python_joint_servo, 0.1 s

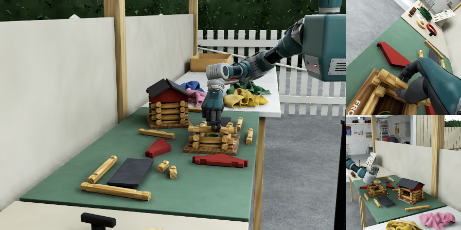R joints 38 53 -54 118 74 -60 -22, 424 -75 96, 0 1 -100, 29 96 1, 17, tips 15 31 124, 24 62 126, 7 63 125, -10 43 56, -22 42 51. Torso joints 739. Base. Camera 668 1505 524, -5 -97 -23, -100 5 -1
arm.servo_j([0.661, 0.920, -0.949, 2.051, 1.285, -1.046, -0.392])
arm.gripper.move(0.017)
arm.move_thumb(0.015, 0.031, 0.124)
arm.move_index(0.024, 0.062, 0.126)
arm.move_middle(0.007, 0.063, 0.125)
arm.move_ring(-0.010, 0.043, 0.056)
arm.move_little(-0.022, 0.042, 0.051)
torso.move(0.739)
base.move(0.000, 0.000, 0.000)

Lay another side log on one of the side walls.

arm.servo_j([0.652, 0.927, -0.953, 2.056, 1.266, -1.041, -0.383])
arm.gripper.move(0.002)
arm.move_thumb(0.018, 0.052, 0.117)
arm.move_index(0.023, 0.051, 0.122)
arm.move_middle(0.006, 0.053, 0.121)
arm.move_ring(-0.011, 0.042, 0.056)
arm.move_little(-0.021, 0.041, 0.052)
